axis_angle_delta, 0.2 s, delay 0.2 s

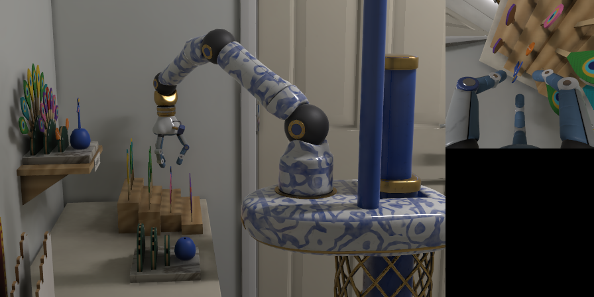R 417 -443 930, -1 1 -100, 100 1 -1, 51, tips 0 -34 146, 29 17 146, -29 17 146. Base. Camera 394 1620 1394, -7 -98 -20, -100 8 -1

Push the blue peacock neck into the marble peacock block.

position: -0.2 -0.2 -1.7; gripper: 3.9; thumb: 0.0 0.6 0.0; index: -0.6 -0.3 0.0; middle: 0.6 -0.3 0.0
base: 0.0 0.0 0.0
